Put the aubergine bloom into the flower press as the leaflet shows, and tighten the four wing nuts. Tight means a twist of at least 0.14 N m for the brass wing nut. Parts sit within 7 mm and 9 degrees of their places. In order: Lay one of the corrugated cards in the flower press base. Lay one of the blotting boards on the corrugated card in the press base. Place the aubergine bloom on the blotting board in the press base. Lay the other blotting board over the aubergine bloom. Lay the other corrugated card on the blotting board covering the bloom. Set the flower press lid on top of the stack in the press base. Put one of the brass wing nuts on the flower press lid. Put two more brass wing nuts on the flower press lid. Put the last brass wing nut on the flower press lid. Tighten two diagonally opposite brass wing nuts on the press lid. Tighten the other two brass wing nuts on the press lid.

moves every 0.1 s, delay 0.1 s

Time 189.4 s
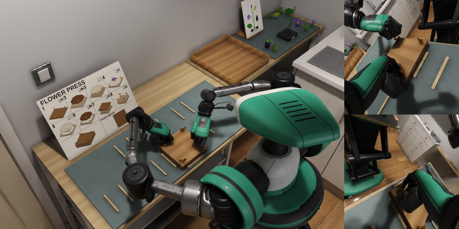C545 R535777478499600499494499400003t518534605i518559607m506543573r490540565l479539558e612723515 L488779480500600500400500501006t517468606i518437608m506457574r490460566l479461560e478726406

R500502498501443499500t500498501 L501498499499558500500
R500507499501453500500 L500498499499547500500
R500510499501476500500 L500498498499524500500t500504501i500499499
R500508500501505500500e501502500 L500497499499495500500t500504500i500498499
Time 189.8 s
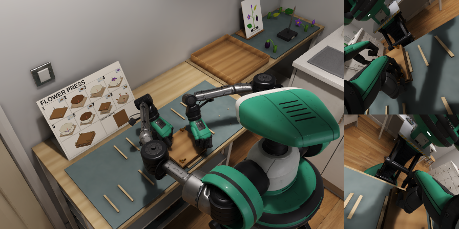C545 R535778477499600499562499422006t518532606i518562608m506543574r490540566l479539559e596724511 L488779480500600500426500568007t517468606i518436608m506457574r490460566l479461560e489722421

R500505501501532499500e523500507 L499495500500468501500
R500502501500550500500e541501510 L499493500501450501500
R500501501500559500500 L500492500501440501500
R501500501500563500500e557498507 L500493499501436500500e464505440
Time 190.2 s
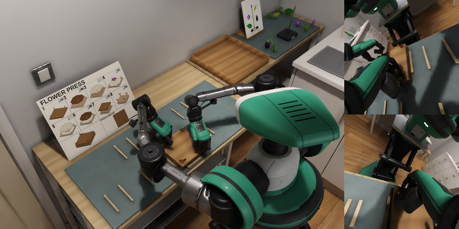C545 R534780477500600500520500402006t517531606i518562608m506543574r490540566l479539559e610725514 L488777480499600500404499527011t517472606i518434607m506457574r490460566l479461560e478724408

R502500501500564500500 L501495499501436500500e469502437
R503499501499564500500 L501497499501436500500e476500438
R502499500499560501500t502500500 L501498499502439499500t500499500
R502499499499554501500 L501498499502445499500t501495499i501504499m500500499r500500499l500500499e488491455
